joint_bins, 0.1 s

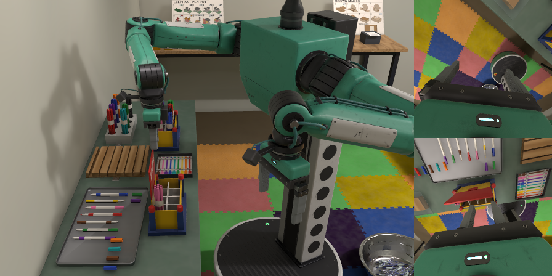R joints 98 14 -96 95 -83 84 -77, 551 34 254, 1 1 -100, -39 -92 -1, 38. L joints 127 89 -114 113 96 -102 25, 436 516 321, 0 0 -100, 0 -100 0, 110. Torso joints 655. Base. Camera 880 1067 850, -39 -79 -48, -90 44 0

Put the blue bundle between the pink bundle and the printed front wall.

127 140 128 137 126 128 126 89 128 128 128 128 128 128 128 255 128 128 128 128
